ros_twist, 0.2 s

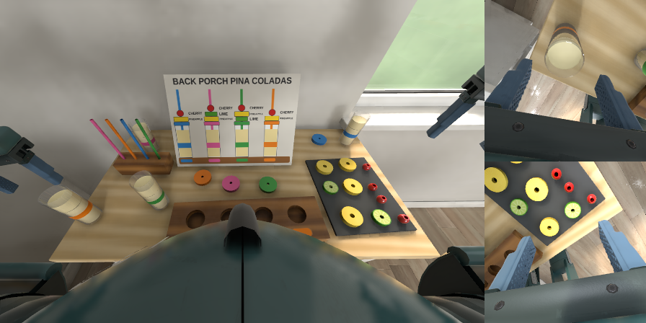R 338 -413 270, -1 0 -100, -43 -90 0, 72. L 289 440 185, -1 0 -100, 26 -97 -1, 72. Base. Head 0 50. Camera 106 0 471, 64 0 -77, 0 -100 0

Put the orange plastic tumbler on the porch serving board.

right_twist: {linear: {x: 0.000, y: 0.000, z: 0.000}, angular: {x: 0.00, y: 0.00, z: 0.00}}
right_gripper: {position: 0.072}
left_twist: {linear: {x: -0.001, y: 0.006, z: -0.061}, angular: {x: 0.00, y: 0.00, z: 0.00}}
left_gripper: {position: 0.072}
cmd_vel: {linear: {x: 0.000, y: 0.000}, angular: {z: 0.00}}
head: {pan: 0.00, tilt: 0.00}
